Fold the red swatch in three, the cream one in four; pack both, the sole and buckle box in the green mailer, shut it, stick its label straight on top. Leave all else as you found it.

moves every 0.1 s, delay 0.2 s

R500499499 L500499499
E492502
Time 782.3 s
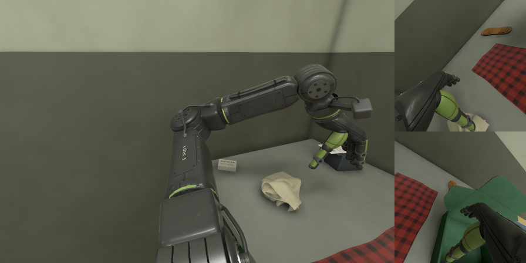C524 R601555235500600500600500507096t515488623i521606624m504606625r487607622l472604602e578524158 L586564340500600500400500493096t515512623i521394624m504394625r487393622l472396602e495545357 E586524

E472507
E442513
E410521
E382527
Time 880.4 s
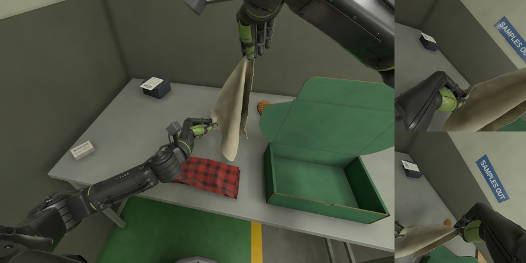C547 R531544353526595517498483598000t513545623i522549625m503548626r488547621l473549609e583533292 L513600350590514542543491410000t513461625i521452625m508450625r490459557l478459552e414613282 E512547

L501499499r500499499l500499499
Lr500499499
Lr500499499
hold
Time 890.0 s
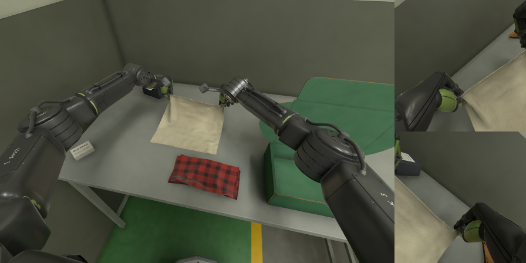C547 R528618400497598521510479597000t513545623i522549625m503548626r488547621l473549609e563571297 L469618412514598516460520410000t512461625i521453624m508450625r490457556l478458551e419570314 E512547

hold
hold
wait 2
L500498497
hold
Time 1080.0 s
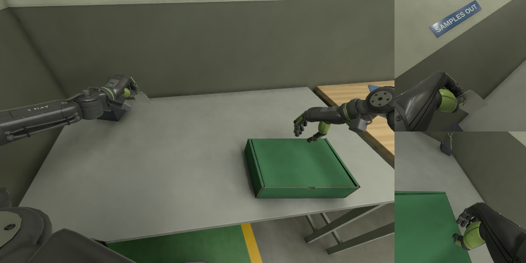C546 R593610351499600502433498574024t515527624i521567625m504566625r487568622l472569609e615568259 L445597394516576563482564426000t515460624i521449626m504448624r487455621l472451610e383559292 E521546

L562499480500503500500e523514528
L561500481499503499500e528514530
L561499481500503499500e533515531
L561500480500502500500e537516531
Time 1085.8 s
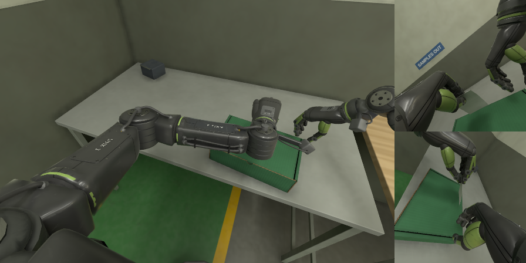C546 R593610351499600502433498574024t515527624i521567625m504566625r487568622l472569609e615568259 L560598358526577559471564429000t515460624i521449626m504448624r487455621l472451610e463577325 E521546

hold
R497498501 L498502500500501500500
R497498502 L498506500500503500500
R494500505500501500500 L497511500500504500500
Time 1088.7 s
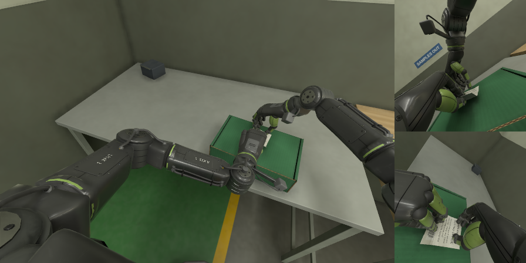C546 R563620368499600502434498575024t515527624i521567625m504566625r487568622l472569609e595571277 L555621351533571563469571436000t515461625i521451625m505448625r487454622l472451610e456591320 E521546

hold
L500499499499499499500
R500499499 L500500498499498498500
R501500499 L500501498499497496500
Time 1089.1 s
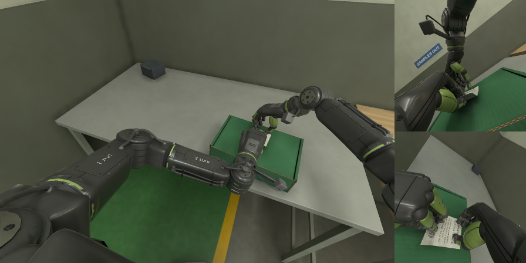C546 R563620368499600502434498575024t515527624i521567625m504566625r487568622l472569609e595571277 L555621351533571562470570436000t515461625i521451625m504448624r487454622l472451610e457591320 E521546

R502501498 L500501497498496495500
R502502498 L500502497497496495500
R502501498 L500502498498496495500
R501500499 L500501498498497496500
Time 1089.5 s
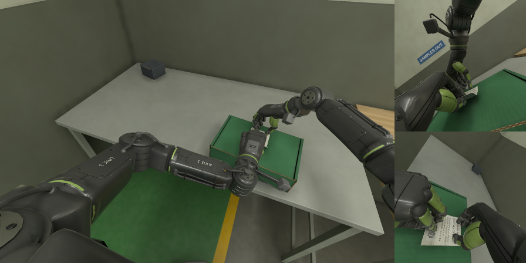C546 R564621368499600502434498575024t515527624i521567625m504566625r487568622l472569609e595571277 L555622350534571562478570432000t515461625i521451625m504449624r487453622l472451610e458594318 E521546

R501500499 L500501498498498497500
Li500503499r501503498
L500501498
hold
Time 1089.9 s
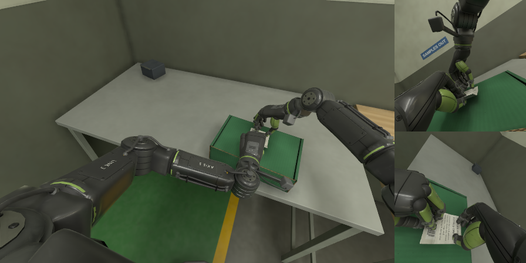C546 R564621368499600502434498575024t515527624i521567625m504566625r487568622l472569609e595572277 L555622350535570562483570430000t515461625i521451625m504448624r487452622l472451610e459596317 E521546

hold
R499499499 L500500499500501500500
R498500500 L499500499500502500500
R498501501 L499501499500503500500
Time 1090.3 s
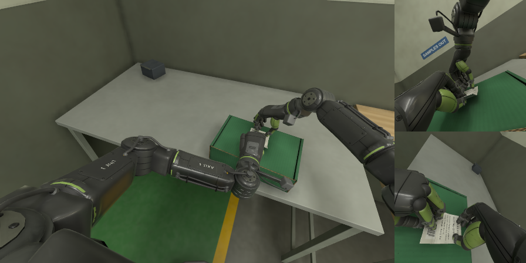C546 R564621368499600502434498575024t515527624i521567625m504566625r487568622l472569609e595572277 L555622350535570562483570431000t515461625i521451625m504448624r487452622l472451610e459595317 E521546

R497502501 L498500500500503500500
R497502500
L498500500500502500500
hold
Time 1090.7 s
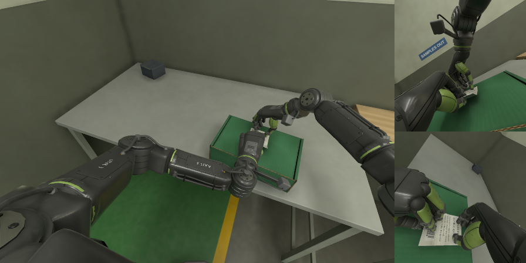C546 R563623368499600502434498575024t515527624i521567625m504566625r487568622l472569609e594572277 L555622350537570561480570431000t516461625i521451625m504448624r487453622l472451610e457595318 E521546

R499499500
hold
hold
R499501498
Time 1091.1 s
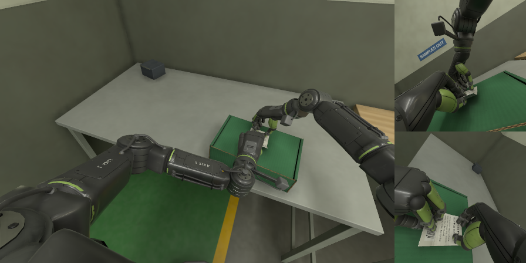C546 R563623369499600502434498575024t515527624i521567625m504566625r487568622l472569609e593572278 L555622350538570561479570432000t516461625i521451625m504448624r487453621l472451610e456595318 E521546

R499503498
R500504499
R500504499
R499505499
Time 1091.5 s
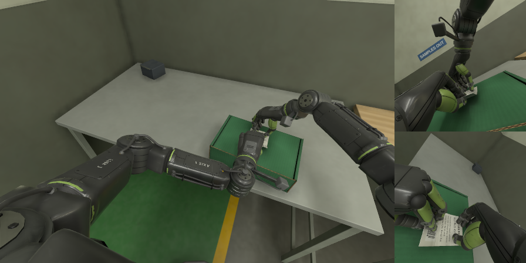C546 R563623369499600502434498575024t516527624i521567625m504566625r487568622l472569609e593573278 L555622350538570561480570432000t516461625i521451625m504448624r487453621l472451610e456595318 E521546

Rt499499500
Lt500488496
hold
hold
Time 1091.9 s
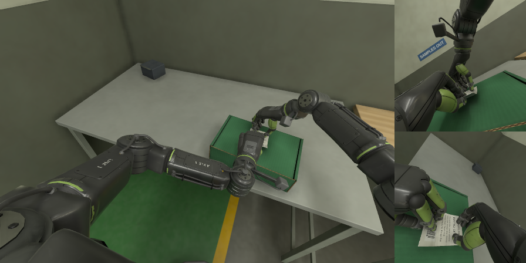C546 R563624369499600502434498575025t515527624i521567625m504566625r487568622l472569609e593573278 L555622350538570560479570432000t516461625i521450625m504448624r487453621l472451610e456595319 E521546

L498499499t500494498i500502499m500502499r500501499
L497498499t501500500i500499500m500501500r500501500
L498497499t500502500i500498501m500498500r500498500l500498500
L498497498t500504500i500492502m500495500r500495500l500496500
Rt498500501 L498496496t500509499i501484500m500489500r499481502l500487500
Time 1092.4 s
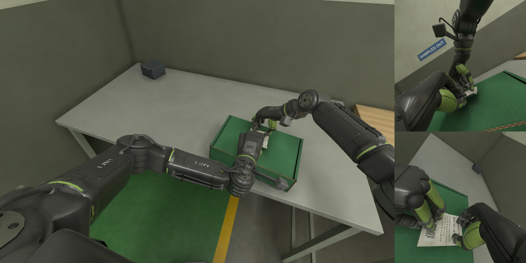C546 R563624369499600502434498575025t516527624i521567625m504566625r487568622l472569609e593573278 L554622350537570560479570431000t516463625i521451625m504449624r487453621l472451610e456595319 E521546

L497495493t499510499i501482499m500491501r500484501l499487500
Rt497500501 L494492490t498510499i500488499m500494501r501491500l500491500
Rt495500500 L493490486t498508500i499497500r501498499l500494500e496497502
Rt494499500 L492489485i499502500e496496503
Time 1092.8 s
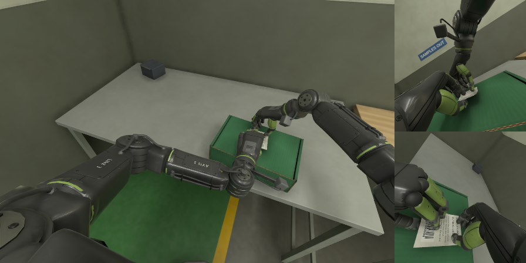C546 R563623369499600501434498575025t518527625i521567625m504566625r487568622l472569609e593572278 L553621348537570560480570431018t516470624i522436625m504438625r487437622l472438610e455595318 E521546

Rt493499500 L492488484t498504500
L492487483t498502500
Rt493498500 L491485482499501500500t498500499i500501500m500499500
Rt496498500 L489483482497500501500
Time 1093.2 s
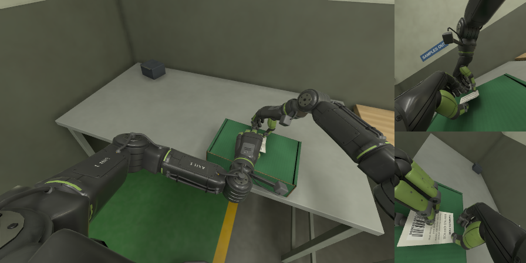C546 R563623369499600502434498575023t515528624i521567625m504566625r487568622l472569609e593572278 L550617343538570561480570432023t515475624i521436625m504438625r488436622l472434610e453594319 E521546

Rt497497500 L488481482496500502500t499498500
Rt498497500 L491484485t500498500e498493504
L494489490499500501500t500497500
L497494494t500497500
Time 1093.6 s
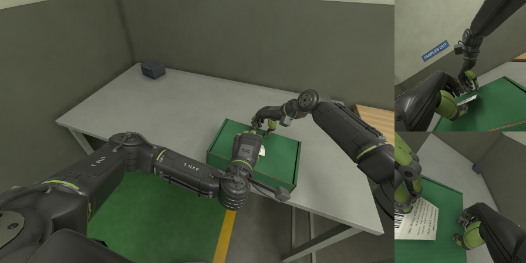C546 R563623369499600502434498575024t514528624i521567625m504566625r487568622l472569609e593573278 L545610335537573557478567429022t514474624i521437625m504437625r488436622l472434610e452593320 E521546

Rt498497501
Rt499497501 Lt501498501
L500499500
hold
